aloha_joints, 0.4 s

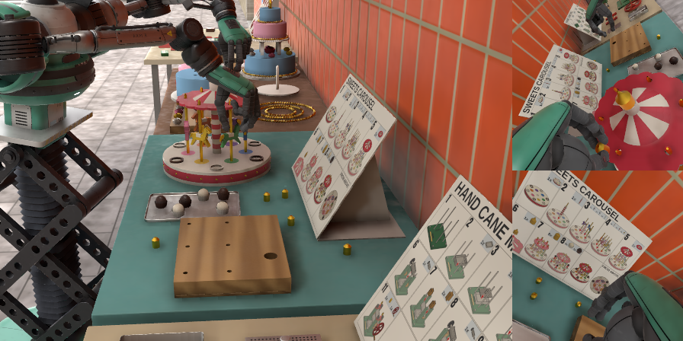R joints 112 54 -103 104 74 -60 46, 570 -177 190, 0 0 -100, 98 19 0, 21, tips 13 20 124, 21 55 126, 7 57 125, -10 40 66, -22 39 59. L joints 116 76 -99 116 107 -62 -12, 453 221 225, -1 0 -100, -63 77 1, 6, tips 15 -36 123, 23 -56 124, 6 -59 125, -10 -43 56, -22 -42 51. Torso joints 259. Base. Camera 858 -1389 573, -19 91 -37, 98 20 -1
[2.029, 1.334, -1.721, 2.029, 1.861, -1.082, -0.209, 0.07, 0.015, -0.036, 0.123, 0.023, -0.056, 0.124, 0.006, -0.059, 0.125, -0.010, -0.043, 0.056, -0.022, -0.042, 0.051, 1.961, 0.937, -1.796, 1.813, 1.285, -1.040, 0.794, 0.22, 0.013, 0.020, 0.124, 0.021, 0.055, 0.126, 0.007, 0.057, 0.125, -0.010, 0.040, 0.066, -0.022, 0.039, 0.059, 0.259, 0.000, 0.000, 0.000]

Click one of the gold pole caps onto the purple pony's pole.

[2.002, 1.325, -1.733, 2.036, 1.826, -1.043, -0.183, 0.00, 0.016, -0.052, 0.117, 0.022, -0.050, 0.123, 0.006, -0.049, 0.121, -0.010, -0.043, 0.056, -0.021, -0.041, 0.051, 1.960, 0.938, -1.796, 1.811, 1.287, -1.038, 0.792, 0.22, 0.013, 0.020, 0.124, 0.021, 0.055, 0.126, 0.007, 0.057, 0.125, -0.010, 0.040, 0.066, -0.021, 0.039, 0.059, 0.259, 0.000, 0.000, 0.000]
